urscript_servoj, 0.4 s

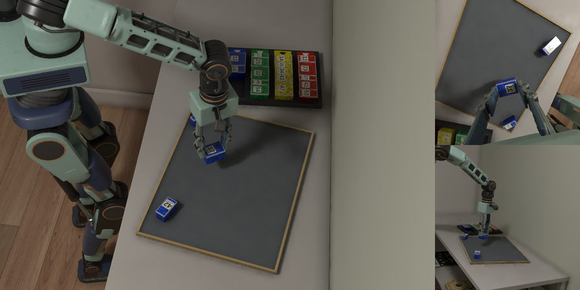R joints -89 -52 -119 105 -56 58 74, 355 -360 106, 0 -1 -100, -98 -18 0, 49. Torso joints 424. Base. Camera 113 -1249 1288, 17 59 -79, 97 -25 2
servoj([-1.5516, -0.9125, -2.0804, 1.8399, -0.9704, 1.0079, 1.2870])
rq_move(164)
set_torso([0.424])
set_base([0.000, 0.000, 0.0000])

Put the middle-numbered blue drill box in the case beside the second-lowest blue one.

servoj([-1.7297, -0.8521, -2.0933, 1.9294, -0.9281, 0.9480, 1.6562])
rq_move(175)
set_base([0.000, 0.000, 0.0004])
